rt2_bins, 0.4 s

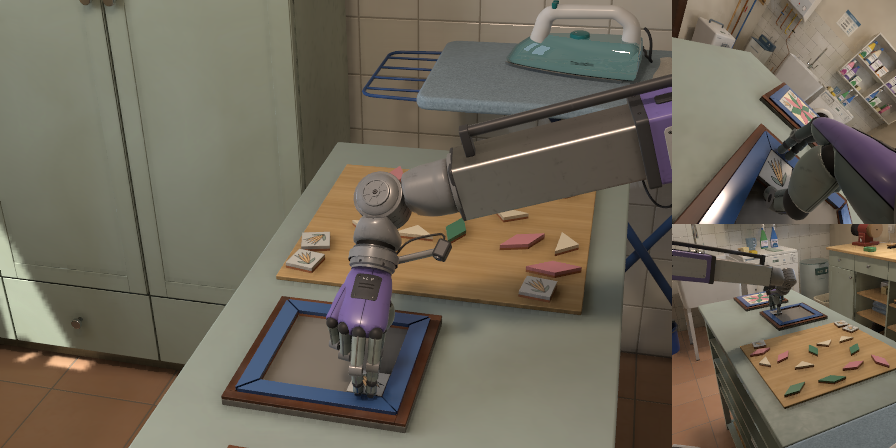R 665 310 31, 1 17 -99, -14 98 16, 46, tips 15 16 122, 24 78 123, 7 77 124, -8 28 65, -17 31 57. Base. Camera 285 1260 814, 35 -80 -48, -92 -38 -4

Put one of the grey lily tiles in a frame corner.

0 128 128 128 128 128 128 112 128 126 128 128 129 128 128 131 127 127 129 134 128 129 135 128 128 128
